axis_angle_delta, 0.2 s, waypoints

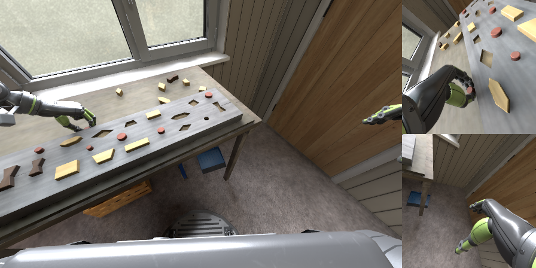R 278 -470 161, 1 0 -100, 99 -16 1, 96, tips 15 -12 123, 21 106 124, 4 106 125, -13 107 122, -28 104 102. L 453 424 37, 1 1 -100, -60 80 0, 13, tips 15 -33 124, 24 -61 125, 6 -61 125, -10 -40 61, -21 -40 55. Base. Head -2 51. Camera 95 -3 426, 63 -3 -78, -4 -100 0

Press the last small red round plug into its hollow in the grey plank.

right position: 0.0 0.0 0.0; rotation: 0.95 0.30 0.03 0.1
left position: 0.0 0.0 1.0; rotation: -0.30 0.74 -0.61 0.5; gripper: 0.0; thumb: 0.1 -0.8 -0.2; index: -0.1 0.5 -0.2; middle: 0.0 0.4 -0.1; ring: 0.0 0.0 -0.3; little: 0.0 -0.1 -0.3
base: 0.0 0.0 0.0
